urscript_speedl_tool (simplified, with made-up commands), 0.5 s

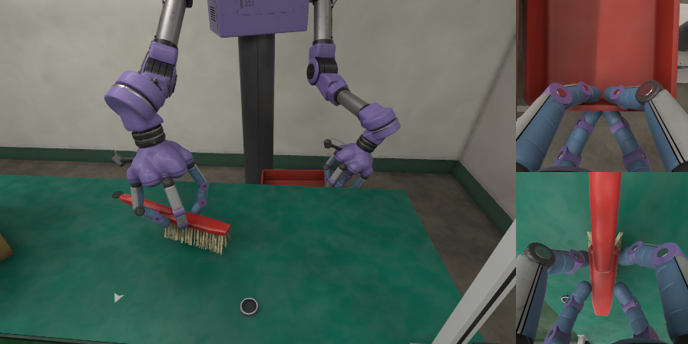R -188 454 488, 17 98 -14, 88 -9 46, 50, tips 0 -33 178, 38 1 178, 1 37 178, -34 -1 178. L 246 616 784, -42 91 1, -62 -29 73, 11, tips 0 17 178, 16 0 178, -2 -14 177, -14 -2 177. Camera 1301, -1 57 82, 100 2 0

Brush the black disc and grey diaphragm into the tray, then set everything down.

right: speedl(in_tool([0.138, -0.047, -0.030, 0.26, -0.10, 0.90]), a=5)
right: rq_move(209)
right: set_thumb([0.000, 0.000, 0.000])
right: set_index([0.000, 0.000, 0.000])
right: set_middle([0.000, 0.000, 0.000])
right: set_ring([0.000, 0.000, 0.000])
left: speedl(in_tool([0.018, -0.012, 0.003, 0.00, 0.00, 0.00]), a=5)
left: rq_move(254)
left: set_thumb([0.000, 0.000, 0.000])
left: set_index([0.000, 0.000, 0.000])
left: set_middle([0.000, 0.000, 0.000])
left: set_ring([0.000, 0.000, 0.000])
